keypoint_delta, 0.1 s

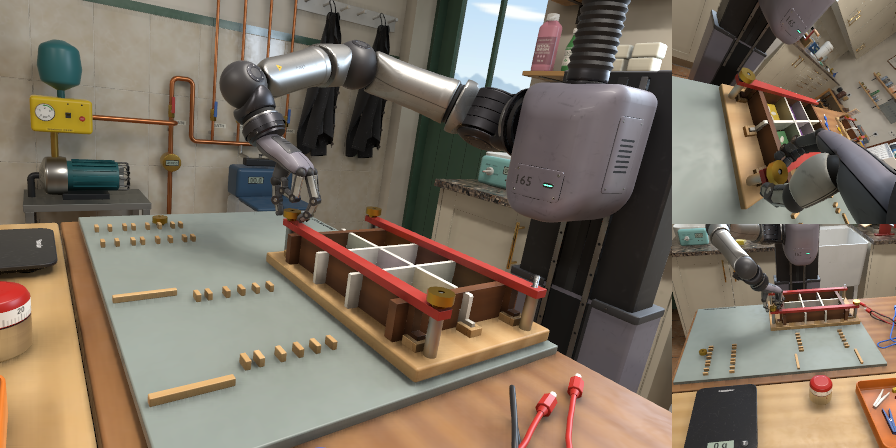R -49 163 673, 0 100 0, 89 1 -45, 30, tips 13 18 104, 20 61 106, 5 61 105, -8 35 51. Base. Camera 261, 3 25 97, 99 -12 0

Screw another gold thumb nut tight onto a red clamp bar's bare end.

R501500500494500471504500525t500499500i500500500m500499500r500499503 B500500500
